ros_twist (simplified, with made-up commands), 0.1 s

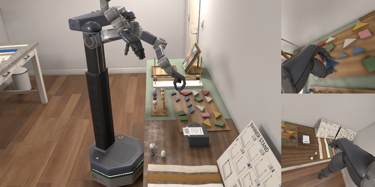R 545 -407 537, 3 0 -100, 100 -9 3, 96, tips 15 -12 123, 21 106 124, 4 106 125, -13 107 122, -28 104 102. L 605 54 149, 1 -1 -100, -64 -77 0, 23, tips 15 -27 124, 24 -66 125, 7 -66 125, -10 -41 57, -22 -41 52. Base. Camera 1319 -1547 1009, -49 74 -46, 85 53 -4

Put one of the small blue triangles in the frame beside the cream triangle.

right_twist: {linear: {x: 0.000, y: 0.000, z: 0.000}, angular: {x: 0.00, y: 0.00, z: 0.00}}
right_gripper: {position: 0.096}
right_thumb: {thumb_x: 0.000, thumb_y: 0.000, thumb_z: 0.000}
right_index: {index_x: 0.000, index_y: 0.000, index_z: 0.000}
right_middle: {middle_x: 0.000, middle_y: 0.000, middle_z: 0.000}
right_ring: {ring_x: 0.000, ring_y: 0.000, ring_z: 0.000}
right_little: {little_x: 0.000, little_y: 0.000, little_z: 0.000}
left_twist: {linear: {x: -0.135, y: 0.214, z: 0.076}, angular: {x: 0.02, y: 0.01, z: 0.75}}
left_gripper: {position: 0.008}
left_thumb: {thumb_x: 0.000, thumb_y: 0.000, thumb_z: 0.000}
left_index: {index_x: 0.000, index_y: 0.000, index_z: 0.000}
left_middle: {middle_x: 0.000, middle_y: 0.000, middle_z: 0.000}
left_ring: {ring_x: 0.000, ring_y: 0.000, ring_z: 0.000}
left_little: {little_x: 0.000, little_y: 0.000, little_z: 0.000}
cmd_vel: {linear: {x: 0.000, y: 0.000}, angular: {z: 0.00}}
